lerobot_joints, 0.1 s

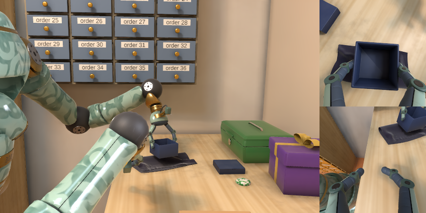R joints 31 21 -40 117 71 -81 52, 305 58 71, -11 77 -63, 99 14 0, 26, tips 0 -18 96, 0 18 97. L joints 26 40 -3 101 68 -99 43, 410 243 62, 21 -45 -87, -91 -42 0, 57, tips 0 39 96, 0 -29 97. Torso joints 389. Camera 346 -538 299, 6 99 -16, 100 -6 1
{"right_j1.pos": 30.7, "right_j2.pos": 20.7, "right_j3.pos": -39.5, "right_j4.pos": 117.3, "right_j5.pos": 71.1, "right_j6.pos": -81.2, "right_j7.pos": 52.3, "right_grip.pos": 31, "right_thumb_x.pos": 0.0, "right_thumb_y.pos": -18.4, "right_thumb_z.pos": 96.1, "right_index_x.pos": 0.0, "right_index_y.pos": 18.1, "right_index_z.pos": 96.8, "left_j1.pos": 26.2, "left_j2.pos": 40.0, "left_j3.pos": -2.8, "left_j4.pos": 100.6, "left_j5.pos": 68.4, "left_j6.pos": -98.9, "left_j7.pos": 43.1, "left_grip.pos": 68, "left_thumb_x.pos": 0.0, "left_thumb_y.pos": 38.6, "left_thumb_z.pos": 96.1, "left_index_x.pos": 0.0, "left_index_y.pos": -28.9, "left_index_z.pos": 96.8, "t1.pos": 389.2}

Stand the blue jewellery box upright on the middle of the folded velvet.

{"right_j1.pos": 30.8, "right_j2.pos": 20.7, "right_j3.pos": -39.5, "right_j4.pos": 117.4, "right_j5.pos": 71.1, "right_j6.pos": -81.3, "right_j7.pos": 52.4, "right_grip.pos": 31, "right_thumb_x.pos": 0.0, "right_thumb_y.pos": -18.9, "right_thumb_z.pos": 96.0, "right_index_x.pos": 0.0, "right_index_y.pos": 17.7, "right_index_z.pos": 96.8, "left_j1.pos": 25.9, "left_j2.pos": 41.2, "left_j3.pos": -2.7, "left_j4.pos": 99.1, "left_j5.pos": 70.4, "left_j6.pos": -99.1, "left_j7.pos": 39.2, "left_grip.pos": 50, "left_thumb_x.pos": 0.0, "left_thumb_y.pos": 25.9, "left_thumb_z.pos": 96.6, "left_index_x.pos": 0.0, "left_index_y.pos": -9.1, "left_index_z.pos": 92.9, "t1.pos": 388.7}
